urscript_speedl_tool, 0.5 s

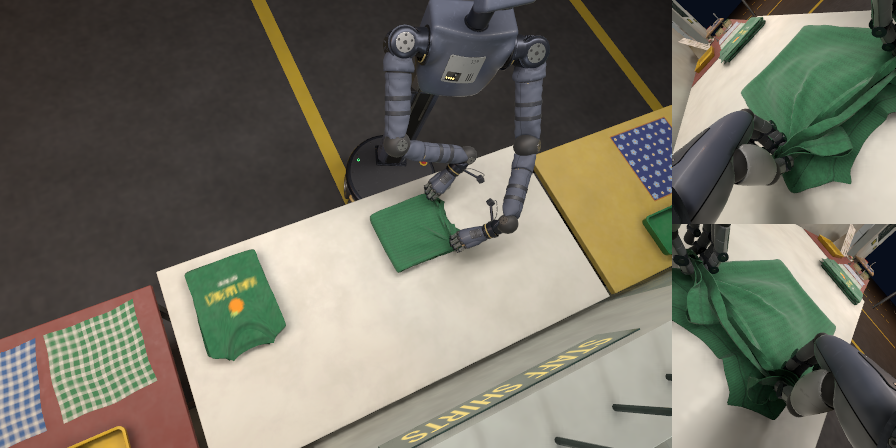R 582 1546 723, -6 100 -5, -71 -8 -70, 0, tips 15 46 121, 18 60 125, 4 58 125, -13 53 122, -28 55 109. L 661 1547 531, -8 100 -1, 98 8 20, 2, tips 16 -48 123, 20 -67 125, 3 -63 126, -13 -60 121, -28 -63 110. Base. Camera 1584, 10 93 35, 99 -11 0

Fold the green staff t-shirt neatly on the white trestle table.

speedl(in_tool([-0.001, -0.003, 0.009, 0.02, 0.00, -0.03]), a=5) # right
rq_move(255) # right
set_thumb([0.001, 0.002, -0.001]) # right
set_index([0.000, 0.000, 0.000]) # right
set_middle([0.000, 0.000, 0.000]) # right
set_ring([0.000, -0.002, 0.000]) # right
set_little([0.000, -0.002, 0.000]) # right
speedl(in_tool([0.000, 0.002, 0.010, -0.01, 0.00, 0.00]), a=5) # left
rq_move(255) # left
set_thumb([0.000, 0.000, 0.000]) # left
set_index([0.000, 0.000, 0.000]) # left
set_middle([0.000, 0.000, 0.000]) # left
set_ring([0.000, 0.000, 0.000]) # left
set_little([0.000, 0.000, 0.000]) # left
set_base([0.000, 0.000, 0.000])
